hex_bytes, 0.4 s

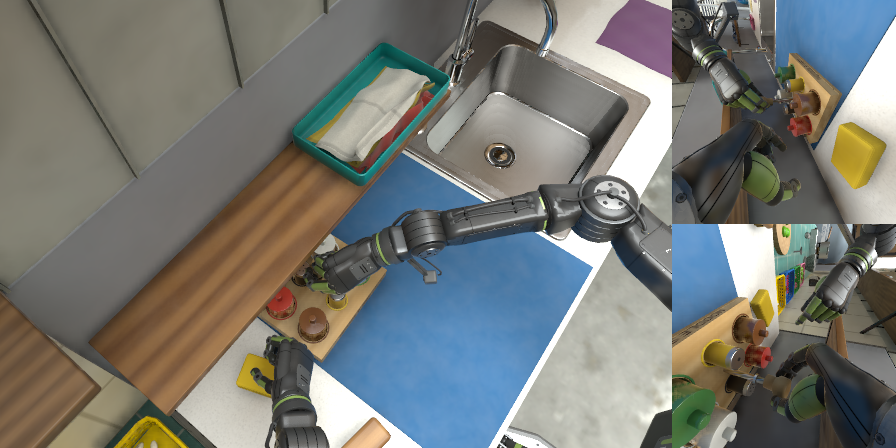R -30 895 396, -64 62 47, -58 2 -81, 24, tips 15 27 125, 23 66 125, 7 65 125, -10 43 56, -22 41 51. L -118 902 227, -68 61 40, -51 0 -86, 29, tips 15 -16 124, 15 -78 126, 6 -44 74, -10 -40 66, -22 -39 60. Base. Camera 1038, 0 88 48, 100 0 0

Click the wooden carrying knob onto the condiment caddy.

7F17FA7FA800800800E8E8018167F77FC7F47FB7FA7F47FA800800800800800800800800800800800800B1B800800800800800800800800800800800800800800800800800800
